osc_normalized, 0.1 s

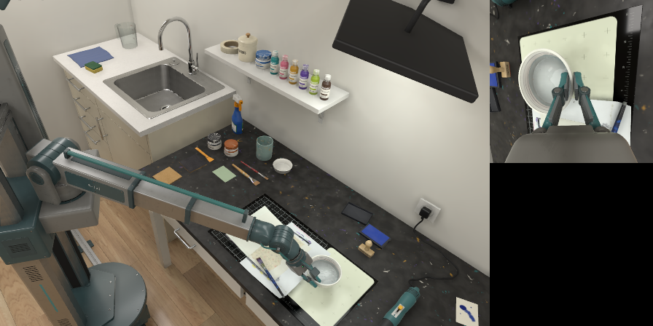R 859 -471 82, 51 -26 -82, -81 -46 -36, 8. Base. Camera 442 -1090 1222, 19 73 -66, 97 -24 2

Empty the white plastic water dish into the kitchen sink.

[-0.007, 0.084, 0.025, -0.001, 0.003, 0.018, 1.00, 0.000, 0.000, 0.000]
